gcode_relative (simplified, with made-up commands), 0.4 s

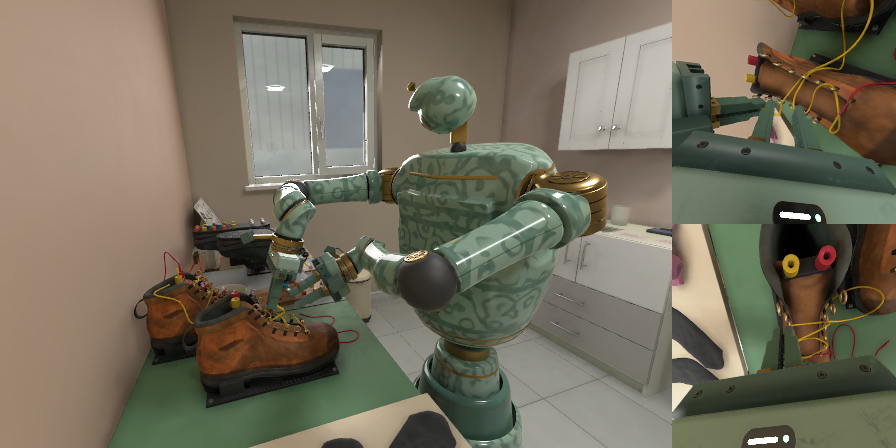R 534 -107 963, 30 -5 -95, -16 -99 1, 4. L 469 -124 948, 90 -18 -41, -41 1 -91, 26. Base. Camera 710 511 1280, -47 -85 -22, -87 49 -3

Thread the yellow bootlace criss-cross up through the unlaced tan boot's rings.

T1 G91 G1 X-2.7 Y-20.3 Z0.2 A9.3 B5.5 C-22.7 S0.0
